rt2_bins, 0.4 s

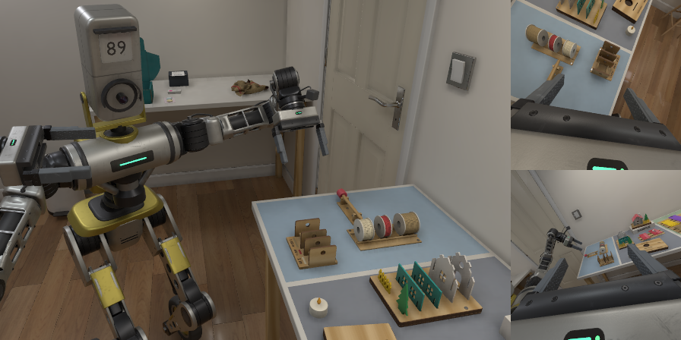R 386 -176 354, 40 92 -7, 89 -40 -20, 110. L 411 345 205, 56 -17 -81, -28 -96 0, 110. Base. Camera 1052 -333 626, -70 56 -45, 63 78 -1

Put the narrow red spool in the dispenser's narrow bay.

0 128 128 128 128 128 128 0 128 128 128 128 128 128 0 171 128 128
